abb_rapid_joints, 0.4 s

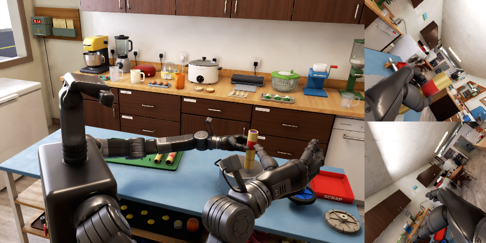R joints 31 58 35 128 -114 61 -81, 398 -369 523, 67 73 12, 70 -68 22, 96, tips 15 -12 123, 21 106 124, 4 106 125, -13 107 122, -28 104 102. L joints 65 26 -52 61 137 -22 13, 707 63 244, 12 -99 6, -99 -12 -2, 31, tips 15 -25 124, 21 -71 125, 4 -71 125, -13 -71 122, -28 -68 109. Torso joints 286. Base. Camera -71 -755 821, 44 81 -40, 88 -47 3
T_ROB_R: MoveAbsJ [31.1,58.3,34.7,127.7,-114.5,60.6,-80.6], vmax, fine, tool0;
T_ROB_R: g_MoveTo 96.0;
T_ROB_R: Set_thumb [14.9,-12.0,123.1];
T_ROB_R: Set_index [21.1,105.6,124.2];
T_ROB_R: Set_middle [3.9,106.3,125.3];
T_ROB_R: Set_ring [-12.5,106.7,121.6];
T_ROB_R: Set_little [-28.2,104.4,102.2];
T_ROB_L: MoveAbsJ [65.3,25.8,-52.3,60.6,136.9,-22.0,12.8], vmax, fine, tool0;
T_ROB_L: g_MoveTo 31.5;
T_ROB_L: Set_thumb [14.7,-24.8,123.9];
T_ROB_L: Set_index [20.6,-71.1,125.2];
T_ROB_L: Set_middle [3.9,-71.4,125.2];
T_ROB_L: Set_ring [-13.2,-70.9,121.8];
T_ROB_L: Set_little [-27.8,-68.0,109.4];
Set_torso [285.8];
Set_base [0.0,0.0,0.0];

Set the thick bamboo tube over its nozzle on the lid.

T_ROB_L: MoveAbsJ [63.8,25.2,-50.8,59.9,136.8,-22.7,11.1], vmax, fine, tool0;
T_ROB_L: g_MoveTo 16.9;
T_ROB_L: Set_thumb [16.6,-59.8,109.9];
T_ROB_L: Set_index [20.6,-50.7,118.9];
T_ROB_L: Set_middle [4.0,-60.2,121.1];
T_ROB_L: Set_ring [-11.9,-63.8,120.0];
T_ROB_L: Set_little [-28.3,-68.8,109.4];
Set_base [-0.2,0.0,0.0];
